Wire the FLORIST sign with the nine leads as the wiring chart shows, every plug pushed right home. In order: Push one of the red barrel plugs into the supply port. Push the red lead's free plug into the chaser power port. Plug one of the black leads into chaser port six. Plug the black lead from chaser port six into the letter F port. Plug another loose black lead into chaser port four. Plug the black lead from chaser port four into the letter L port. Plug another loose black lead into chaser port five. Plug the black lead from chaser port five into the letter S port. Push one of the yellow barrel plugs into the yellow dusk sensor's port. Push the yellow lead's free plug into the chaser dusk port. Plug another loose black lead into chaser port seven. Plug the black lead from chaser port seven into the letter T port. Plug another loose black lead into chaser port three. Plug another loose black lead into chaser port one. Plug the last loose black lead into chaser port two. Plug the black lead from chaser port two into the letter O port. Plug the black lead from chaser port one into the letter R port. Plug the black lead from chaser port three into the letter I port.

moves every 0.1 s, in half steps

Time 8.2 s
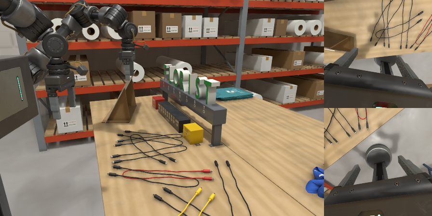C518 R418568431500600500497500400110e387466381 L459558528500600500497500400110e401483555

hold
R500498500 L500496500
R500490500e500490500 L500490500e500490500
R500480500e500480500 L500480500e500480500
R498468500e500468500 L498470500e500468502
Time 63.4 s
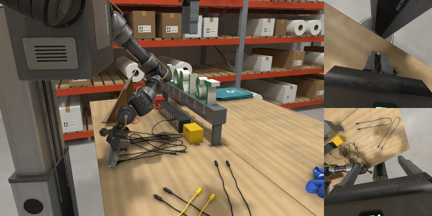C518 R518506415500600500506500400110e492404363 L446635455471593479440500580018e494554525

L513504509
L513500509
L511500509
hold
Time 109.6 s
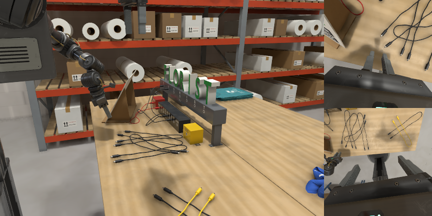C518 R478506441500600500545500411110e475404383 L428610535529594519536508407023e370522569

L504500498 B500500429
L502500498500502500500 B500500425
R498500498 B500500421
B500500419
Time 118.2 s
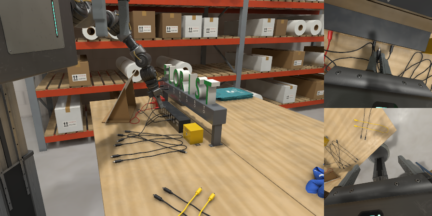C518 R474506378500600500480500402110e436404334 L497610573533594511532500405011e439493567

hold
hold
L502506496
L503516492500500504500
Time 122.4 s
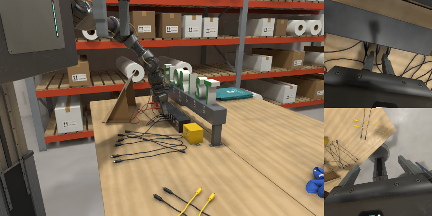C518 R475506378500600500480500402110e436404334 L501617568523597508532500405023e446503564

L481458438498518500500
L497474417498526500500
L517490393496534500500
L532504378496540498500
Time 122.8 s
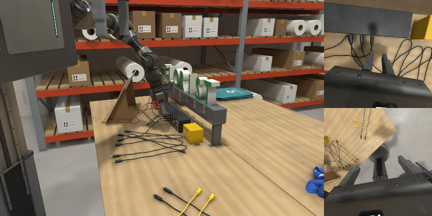C518 R474506378500600500480500402110e436404334 L501613551525597502514499401023e444499565

L539510369496544498500
L541512367498544496500
L541510367498544496500
L539510367499544494500e553540466
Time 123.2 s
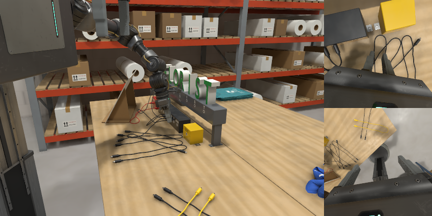C518 R474506378500600500480500402110e436404334 L509615525526596493483497401023e452507561

L541510369499544492500
L541512369499542492500
L539514373499540492500
L536516379499538492500
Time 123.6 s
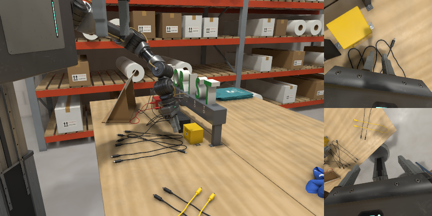C518 R475506378500600500480500402110e436404334 L517618500529595484456498410023e463516552

L531520398499534492500
L523522422499526494500
L514522451500516496500
L506518474500508496500
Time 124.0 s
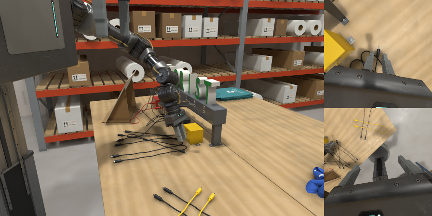C518 R475506378500600500480500402110e436404334 L522622486529594480442500418023e470523544

L503510492500502498500
L500504500
L500500500
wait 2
L500506500500498500496
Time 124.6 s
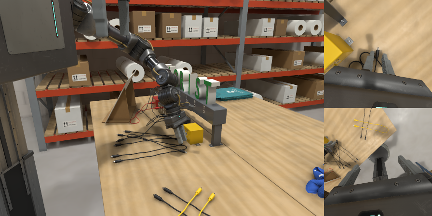C518 R474506378500600500480500402110e436404334 L522623485530593479442500419023e470524543

L500514500500496500500
L500524498500494500500
L500530496500492500500e505514486
L498536498500492500500
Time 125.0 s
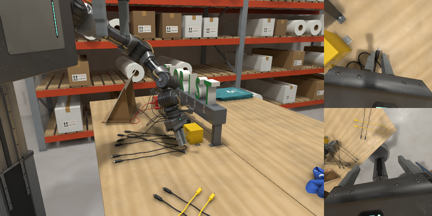C518 R474506378500600500480500402110e436404334 L522626485530593480444500417019e471527541

L500538498500492500500
L498536498
L500526500
L500518502
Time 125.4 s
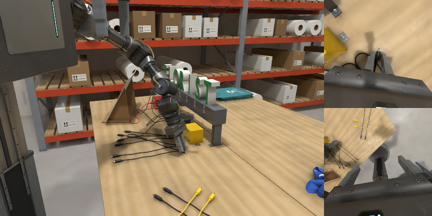C518 R475506378500600500480500402110e436404334 L522634485531593481448500415019e471531538

L500510500
hold
hold
L500500500500500500481
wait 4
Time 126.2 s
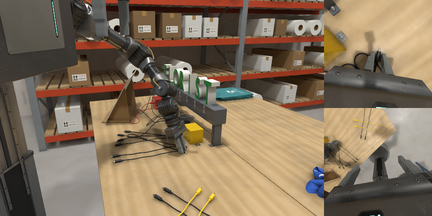C518 R474506378500600500480500402110e436404334 L522635485531593481448500415019e471531537

hold
hold
hold
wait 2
L498494500
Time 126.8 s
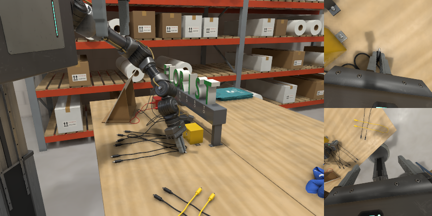C518 R474506378500600500480500402110e436404334 L522635485531593481448500415010e471531537

L500486500
L500468500
L500450502500498500500
L499432512500494502500
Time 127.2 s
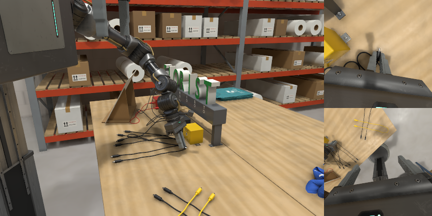C518 R475506378500600500480500402110e436404334 L522628485531593482449500414010e470528540

L500418528500486502500
L500412552500476504500
L498412574502466504500e480434547
L500412596502456504500e474430548
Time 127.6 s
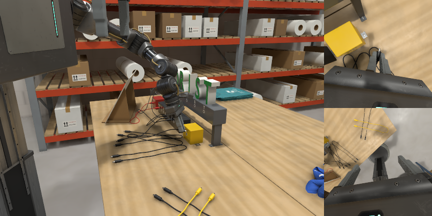C518 R474506378500600500480500402110e436404334 L522611496532594488465500406010e467518548

L499414608502450504500
L499416612500446502500
L499416614502446502500
L501418612502448500500
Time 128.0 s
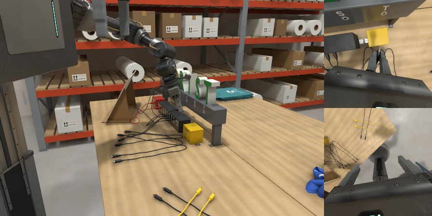C518 R474506378500600500480500402110e436404334 L521594518533594500500500400010e460505557

L501420608502450498500
L510434599500454496500
L519448586500462496500
L529472563500476498500
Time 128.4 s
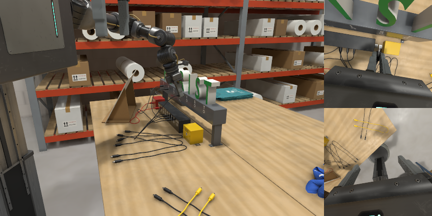C518 R474506378500600500480500402110e436404334 L524582537534594510529500404010e453496562

L535488543502486498500
L532502523
L525504512
hold
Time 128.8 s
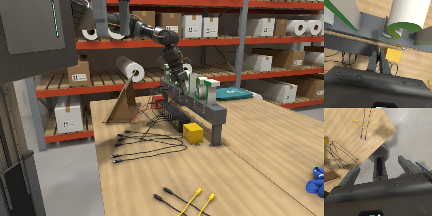C518 R475506378500600500480500402110e436404334 L529582542534593512533500405010e455497561

L504500500
hold
hold
hold
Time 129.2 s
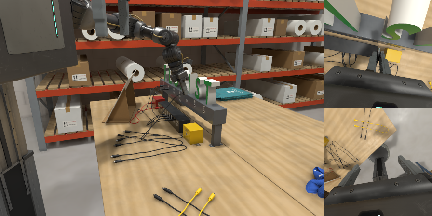C518 R474506378500600500480500402110e436404334 L529582542534593512532500405010e455497561

L500500500
hold
L500504498
L502510496500498500500
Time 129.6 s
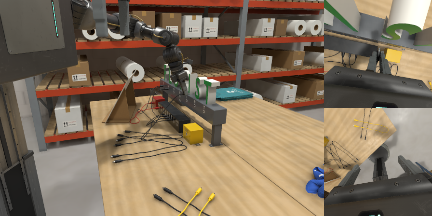C518 R474506378500600500480500402110e436404334 L529582542534593512532500405010e455497561

L505522492
L509534487
L513546485
L515552483
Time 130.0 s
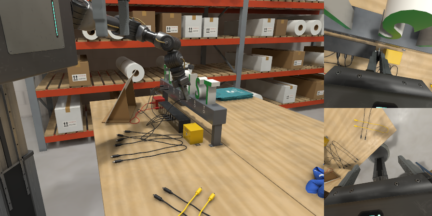C518 R474506378500600500480500402110e436404334 L532590539534593512533500406010e458501559

L515548487e523518484
L513540491e519516486
L514526497
L512518503
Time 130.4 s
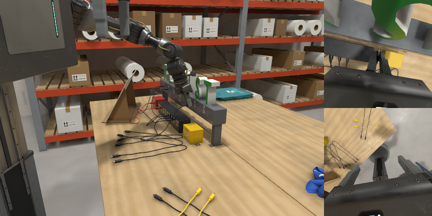C518 R475506378500600500480500402110e436404334 L534597538534593512533500406010e462505556

L516510505
L516504505
L518500505
L519500508
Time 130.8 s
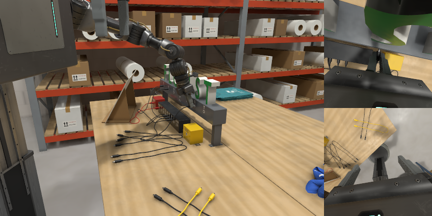C518 R474506378500600500480500402110e436404334 L537598539533594511533500406010e464506555

L521500508
L523500508
L523500510
L523500508
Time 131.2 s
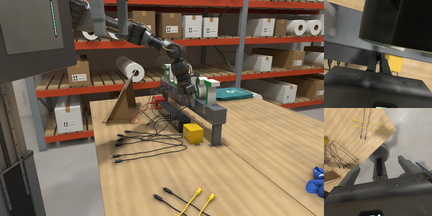C518 R474506378500600500480500402110e436404334 L538598539532594511533500405010e465507553

hold
hold
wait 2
L512500503
L506500500500500494512
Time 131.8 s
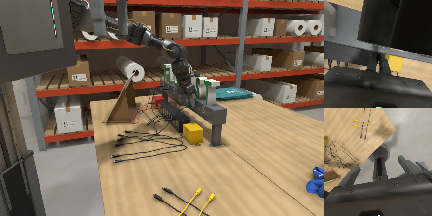C518 R474506378500600500480500402110e436404334 L538598539532594511533500406010e466507553

L504500500
hold
L500502502
hold
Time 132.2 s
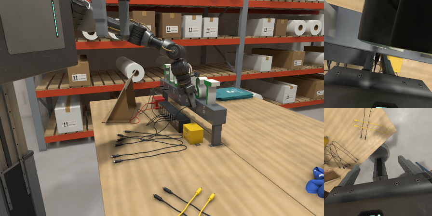C518 R474506378500600500480500402110e436404334 L539598539534593511533500405022e465507554

hold
hold
hold
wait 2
L500498502
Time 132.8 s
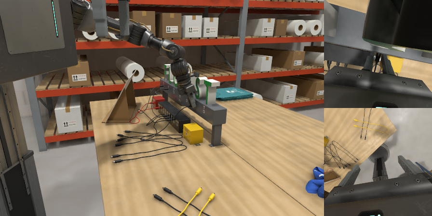C518 R474506378500600500480500402110e436404334 L539598539534593511533500405022e464507554

hold
hold
hold
L498494498
L494486498
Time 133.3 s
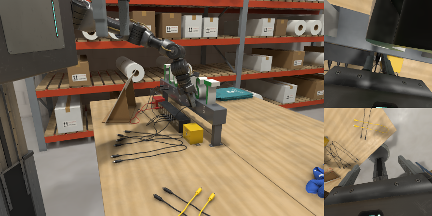C518 R474506378500600500480500402110e436404334 L539598540534593512533500405022e464506554

L486470495
L477458490
L466452479502504498500
L459458462506508495500
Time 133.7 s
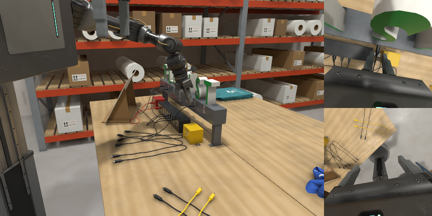C518 R475506378500600500480500402110e436404334 L534589537535593512531500405022e461503557

L461478443513516487500
L466504423522524480500
L474532404528528474500
L483546390530528472500e535558465
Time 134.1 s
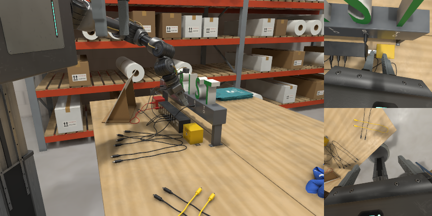C518 R474506378500600500480500402110e436404334 L527591521551584519517512402022e459505557

L494550383526522474500
L504546378518516477500
L515542373503508484500
L525536372493504487500
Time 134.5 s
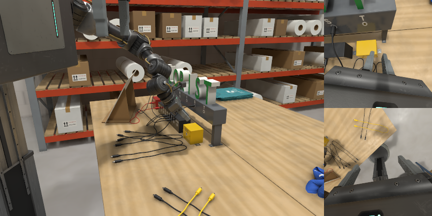C518 R475506378500600500480500402110e436404334 L528600500562575522509520403022e469520546

L533532368485502489500e550554424
L535530366483502491500e553544422
L537528365481504492500e551536416
L535530364480504494500e547534414
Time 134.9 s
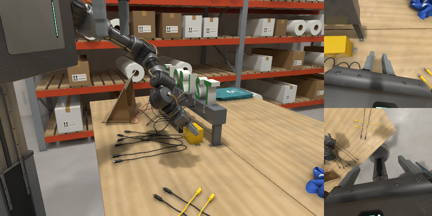C518 R474506378500600500480500402110e436404334 L535606474567573513509509401022e479530530

L535530366482504495500e542534409
L533528368482502497500e536538405
L527526368482494504500e519554397
L521524371481484512500e503566388
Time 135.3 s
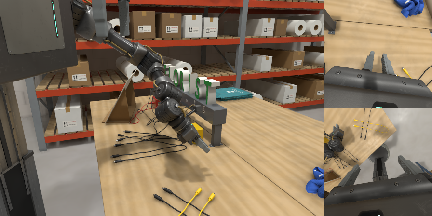C518 R474506378500600500480500402110e436404334 L542613444567574504511495401022e486538511

L512520379482468525500e487578362
L503518386483454531500e477578338
L495518391487444537500e473560313
L487522395491438539500e480526302
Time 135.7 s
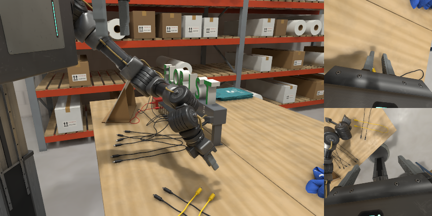C518 R474506378500600500480500402110e436404334 L543617422547587514543491410022e482552481

L484524408495442534500
L486524429500452526500
L493522457503468514500
L498516478501484508500
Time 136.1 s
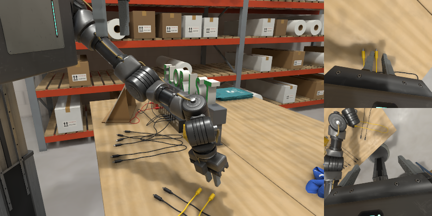C518 R475506378500600500480500402110e436404334 L540622409526593524568500427022e482548452

L500510496502494502500
L502504500
hold
hold
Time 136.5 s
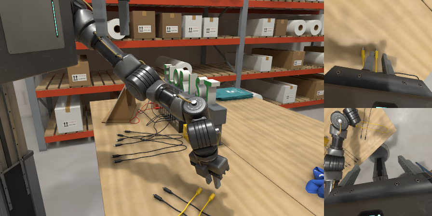C518 R474506378500600500480500402110e436404334 L540623409525593525569501428022e482547449

hold
hold
hold
L498504500500502500504
L498512500
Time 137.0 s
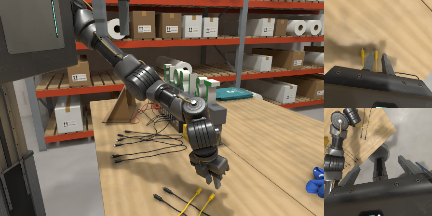C518 R474506378500600500480500402110e436404334 L540623409526593525568500427022e482547449

L494524498498506500500
L494532496498508498500
L492538497500508498500
L494538500
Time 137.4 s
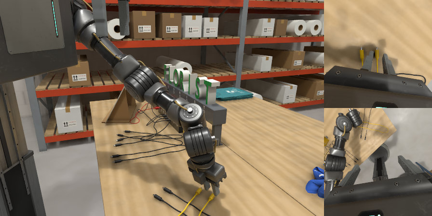C518 R474506378500600500480500402110e436404334 L539630408528593523565500424026e481548448

L496534498500504500500
L498526498
L500518498
L500512500
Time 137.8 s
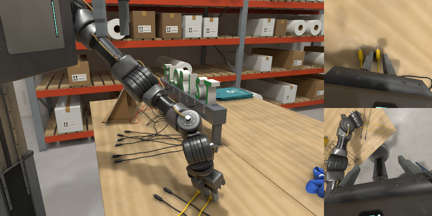C518 R474506378500600500480500402110e436404334 L539635408528593523564500423026e480547445

hold
hold
hold
L500500500500500500473
hold
